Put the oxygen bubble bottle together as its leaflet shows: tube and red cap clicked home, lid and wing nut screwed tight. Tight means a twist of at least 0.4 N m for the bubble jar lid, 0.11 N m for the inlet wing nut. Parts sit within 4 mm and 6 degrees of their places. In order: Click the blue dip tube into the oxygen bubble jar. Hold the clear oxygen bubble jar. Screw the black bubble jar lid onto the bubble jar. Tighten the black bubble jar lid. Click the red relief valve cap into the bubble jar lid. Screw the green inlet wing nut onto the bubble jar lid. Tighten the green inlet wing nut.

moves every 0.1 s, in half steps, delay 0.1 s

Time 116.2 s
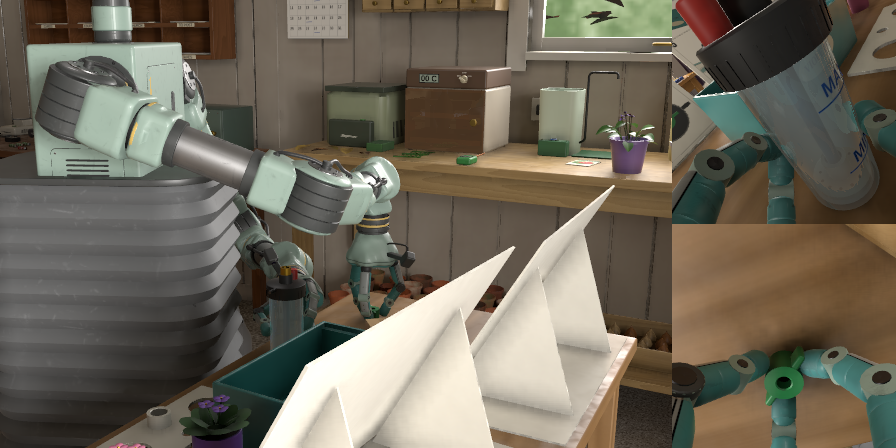C513 R516621594500600500402500481024t500480647i518510647m483510647e491555529 L486613551516515402401497483031t500558646i506496648m497496647e445603671

R495452496502486494500t500507497i491495496m509494495
R490418487505454481500t500511495i485491492m515491491
R479394475508422468500t500513494i484491491m516491491
R463386454505394460500
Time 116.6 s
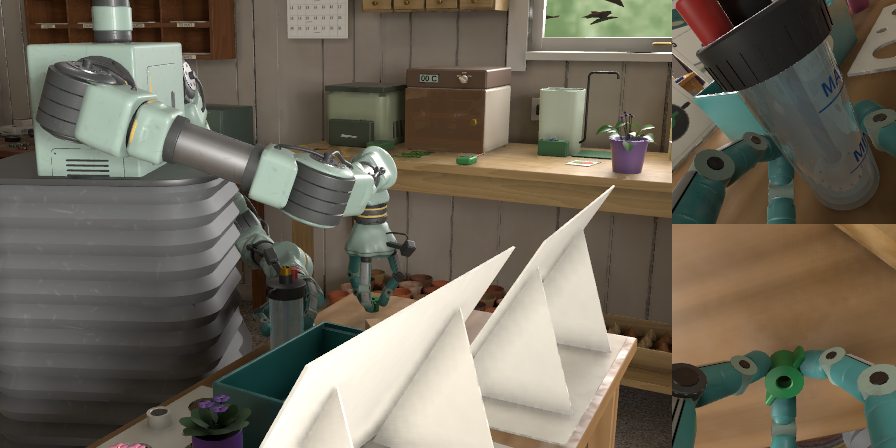C513 R515614594504600501404504473021t500481646i517510646m484509646e492550526 L486613551516515402401497483031t500558646i506496648m497496647e445603671

R446390434498384459500
R432406415484378466500
R426418405475378474500e478398398
R421428398467376480500
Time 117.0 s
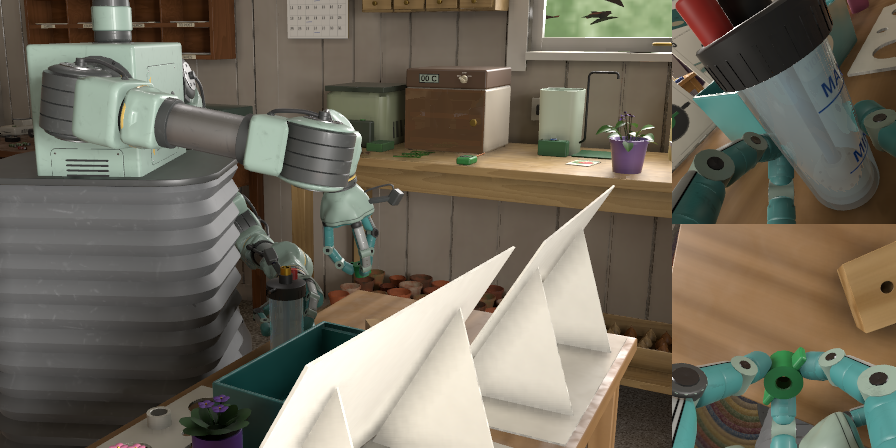C513 R508595584524596511445523420020t500481646i516510646m485508646e492534508 L486613551516515402401498483031t500558646i506496648m497496647e445603671

R419430397462378486500
R419432397460378495500
R421434398460378508500i486490492
R424442398462380523500
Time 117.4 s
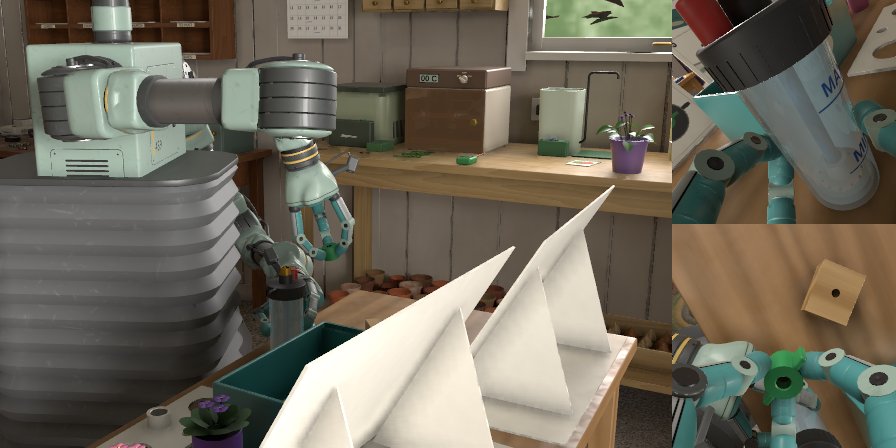C513 R494583567527596510517505402020t500481646i516510646m485508646e486514493 L486613551516515402401497483031t500558646i506496648m497496647e445603671

R430452406469388531500
R445478426479408532500
R463502451487432528500
R482512475493460518500
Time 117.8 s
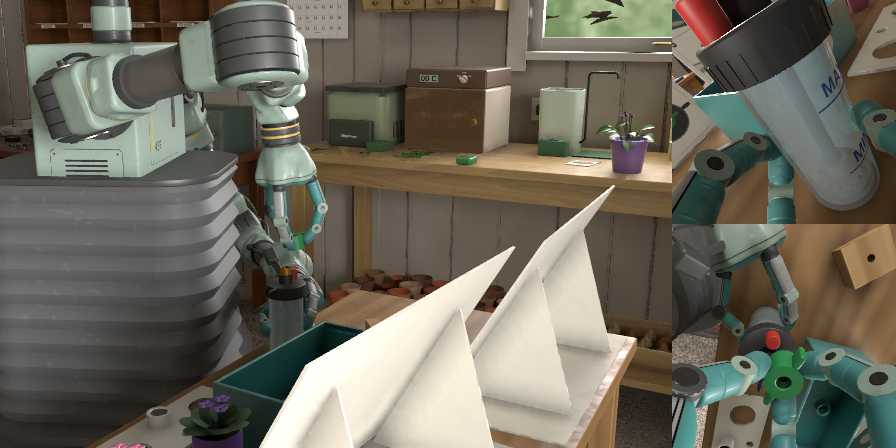C513 R482575550509600503575495434020t500481646i516509646m485508646e475500480 L486613551516515402401498483031t500558646i506496648m497496647e445603671

hold
R498502499
hold
hold
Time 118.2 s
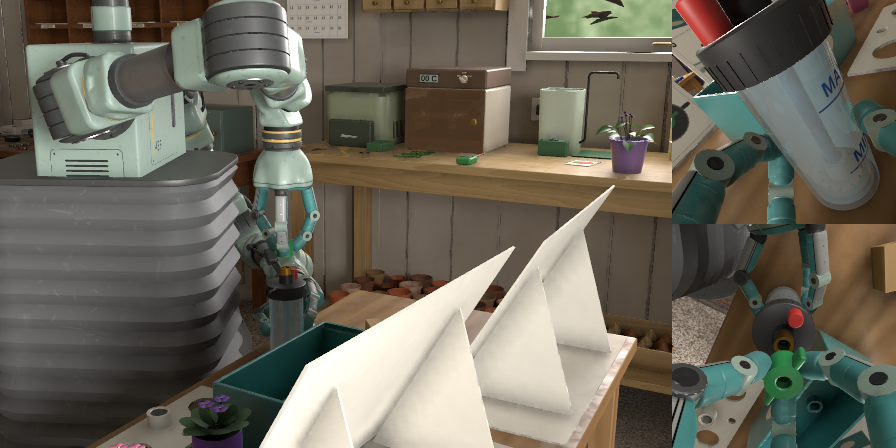C513 R479577546500600501586500448020t500481646i516509646m485508646e474500479 L486613551516515402401497483031t500558646i506496648m497496647e445603671

R499508507499494502500
R500520513499486502500
R498528512
R499528507i487489492m515492492
